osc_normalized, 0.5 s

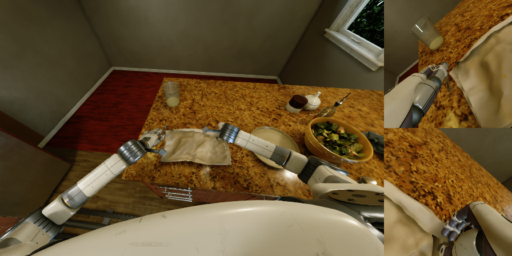R 512 -238 961, 3 -1 -100, 95 -32 3, 12, tips 15 33 124, 21 61 125, 4 60 125, -12 61 122, -27 63 110. L 468 123 998, 7 -2 -100, -97 24 -7, 30, tips 55 -104 74, 27 -143 97, 4 -154 102, -17 -142 101, -40 -123 85. Base. Head -9 53. Camera 123 -12 1598, 59 -9 -80, -16 -99 0

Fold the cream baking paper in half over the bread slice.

[-0.002, 0.002, -0.107, -0.001, -0.012, 0.001, 0.74, 0.000, 0.000, 0.000, 0.000, 0.000, 0.000, 0.000, 0.000, 0.000, 0.000, 0.000, 0.000, 0.000, 0.000, 0.000, 0.000, 0.000, 0.000, 0.000, 0.000, 0.000, 0.38, 0.000, 0.000, 0.000, 0.000, 0.000, 0.000, 0.000, 0.000, 0.000, 0.000, 0.000, 0.000, 0.000, 0.000, 0.000, 0.000, 0.000, 0.000, 0.000, 0.000]
